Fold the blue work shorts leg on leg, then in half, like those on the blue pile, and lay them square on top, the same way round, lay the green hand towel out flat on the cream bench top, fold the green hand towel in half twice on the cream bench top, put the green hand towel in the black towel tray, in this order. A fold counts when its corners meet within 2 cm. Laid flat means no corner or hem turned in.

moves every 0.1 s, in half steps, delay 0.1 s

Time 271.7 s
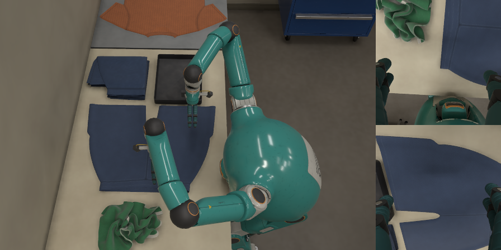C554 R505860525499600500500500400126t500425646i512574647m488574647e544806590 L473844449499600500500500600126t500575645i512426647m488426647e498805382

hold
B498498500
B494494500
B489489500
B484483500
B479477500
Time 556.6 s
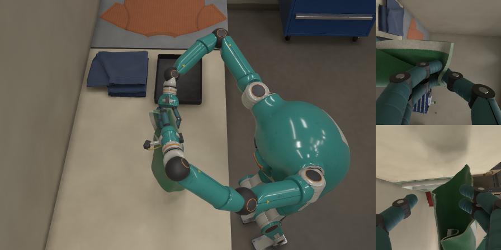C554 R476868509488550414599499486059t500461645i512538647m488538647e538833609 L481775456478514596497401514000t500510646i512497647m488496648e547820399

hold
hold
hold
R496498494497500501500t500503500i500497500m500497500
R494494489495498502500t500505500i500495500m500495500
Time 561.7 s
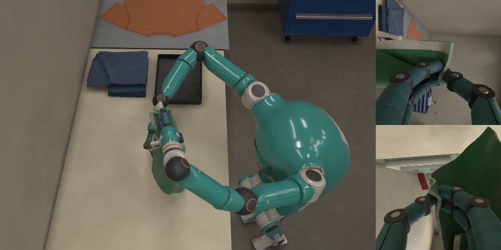C554 R467867475493530405600500493000t500490648i512507649m488507648e514835591 L481775456478514596497401514000t500510646i512497647m488496648e547820399

Rt500518492i500488494m500489494
Rt500519491i500486493m500487493
Rm500487494
hold
hold
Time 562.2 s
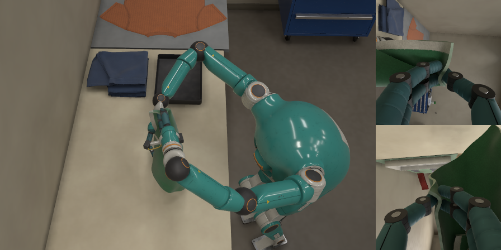C554 R467867475493530405600500493000t500491647i512507648m488506648e514835591 L481775456478514596497401514000t500510646i512497647m488496648e547820399

hold
hold
R500498500
hold
hold
R501500498
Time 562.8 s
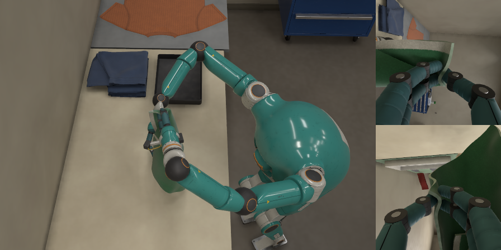C554 R468866475493530405600500493000t500491647i512507648m488507648e514835591 L481775456478514597497401514000t500510646i512497647m488496648e547820399

hold
hold
hold
hold
hold
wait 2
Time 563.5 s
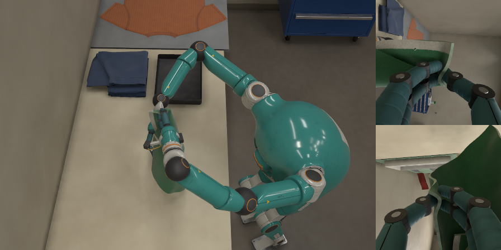C554 R468866475493530405600500493000t500492647i512507648m488507648e514835590 L481775456478514596497401514000t500510646i512497647m488496648e547820399

hold
hold
hold
hold
R497496501502500501500 L501500498498498499500
R497492503505500504500 L500500496498494499500
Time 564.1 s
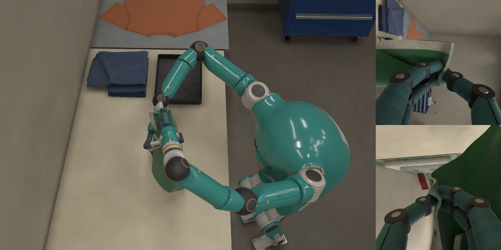C554 R468866475493530405600500493000t500492647i512507648m488507648e514835590 L481775456478514596497401514000t500510646i512497647m488496648e547820399

R495488502507500508500 L501500492496488498500
R494484504509502509500 L503500488497482497500
R491480505513502510500 L505500485495480496500
R489478506514502513500 L503504484495478496500
R487478505514502513500 L501504483495476498500
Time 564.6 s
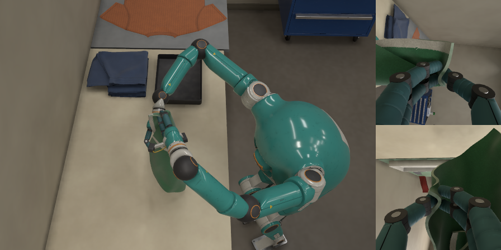C554 R466863476490537408599508493000t500492647i512507648m488507648e515831590 L481775453466518592492402516000t500510646i512497647m488496648e549821392

R487478505515502511500 L502506481493476497500
R488476503515502511500 L505504480494476495500
R488476503514504513500 L503506479495476496500
R488476503514504513500e507470490 L504506477495476498500
R488476503514502513500e506470487 L502508477493476497500
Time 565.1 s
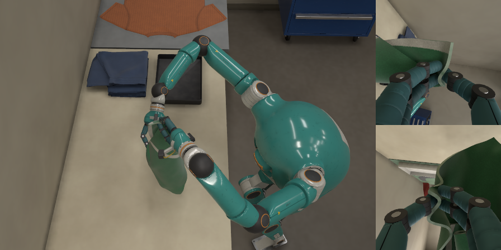C554 R462857477483547413598520492000t500492647i512507648m488506648e516824588 L481777447446524581485403519000t500510646i512497647m488496648e556821383

R486476502516502514500e503478488 L502508477494476495500
R486476502516502514500e499486488 L502508477494476495500
R484474502514502513500e498488490 L502510477493476497500
R484474502514502513500e496492489 L502510477493476497500
R485474500514502513500i500487494e495492487 L503510475495476496500
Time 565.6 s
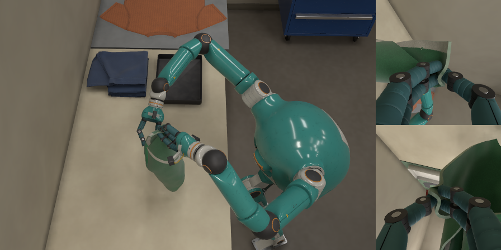C554 R458850478475556421594534494000t500492647i512507648m488506648e517818585 L481780440430531565477405520000t500510646i512497647m488496648e563819377

R485474500514504513500e496490485 L501510474496478494500
R485472500514504513500e497486483 L497510472496478494500
R483472499514504513500e495488482 L494512473497476492500
R481472498515502516500e492492483 L491516472497476492500
R481474498515504516500e489494480 L485518469497476492500
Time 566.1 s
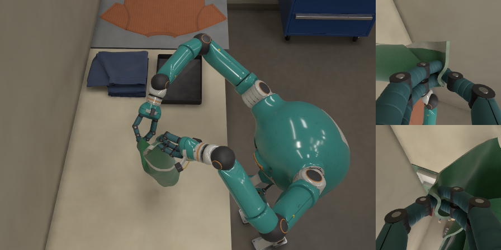C554 R454842479465562430589546496000t500492647i512507648m488506648e516815581 L480783433420537546467407517000t500510646i512497647m488496648e568816375

R481472498514504513500e491494481 L482520468497476492500
R481472498514504513500 L482522468497476492500
R480472500515504516500 L480522467497476492500
R481470498515504516500 L478522466497476492500
R479468497515504516500e491494476 L477524463497476492500
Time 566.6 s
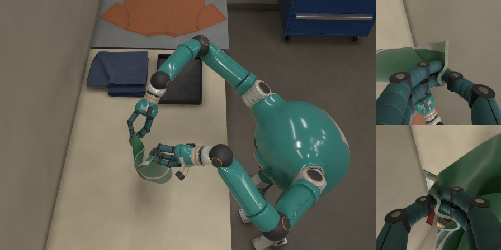C554 R448835478454566440582558501000t500492647i512507648m488506648e514813575 L475789423414545526457411511000t500510646i512497647m488496648e569814375

R479470497515502516500e490494474 L476526461497476492500
R478472499514504513500 L477526463496476494500
R479468497513504515500 L480526462496476494500
R479468497515504516500e493494473 L483526459499476493500
R481468498516504514500e491494472 L484528458499474493500e499494506
